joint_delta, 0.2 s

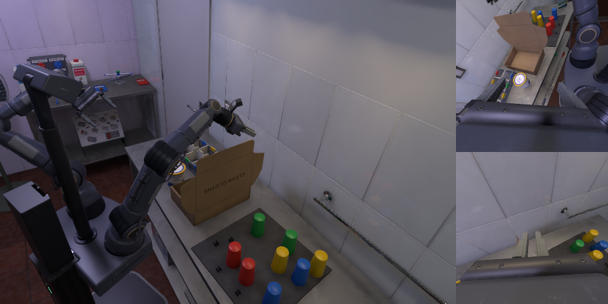R joints 10 15 23 73 109 -61 58, 597 -384 1356, 66 -51 -55, -61 -79 0, 14. L joints -37 -32 -12 100 8 83 106, 255 172 1371, 32 -68 -66, -92 -5 -40, 110. Torso joints 588. Base. Camera -335 -916 1982, 68 47 -57, 60 -80 6

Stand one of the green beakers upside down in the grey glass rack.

R497501500500498497502500 L500499496499500501497500 B490475501
